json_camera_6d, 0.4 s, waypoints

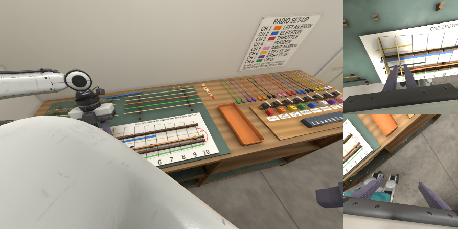R 314 167 163, 0 66 75, 83 42 -37, 128. L -266 119 476, 7 87 48, 98 -16 13, 22. Base. Head 34 49. Camera 502, 0 -66 -75
{"right": {"position": [0.314, 0.167, 0.163], "rotation": [0.563, -0.620, 0.547, 0.827, 0.423, -0.371], "gripper": 0.128}, "left": {"position": [-0.266, 0.119, 0.476], "rotation": [-0.191, -0.461, 0.866, 0.979, -0.155, 0.133], "gripper": 0.022}, "base": [0.000, 0.000, 0.000], "head": [0.598, 0.849]}

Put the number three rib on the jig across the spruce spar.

{"right": {"position": [0.314, 0.167, 0.163], "rotation": [0.563, -0.620, 0.547, 0.827, 0.423, -0.371], "gripper": 0.128}, "left": {"position": [-0.309, 0.079, 0.469], "rotation": [-0.019, -0.472, 0.881, 1.000, -0.018, 0.012], "gripper": 0.025}, "base": [0.000, 0.000, 0.000], "head": [0.597, 0.849]}
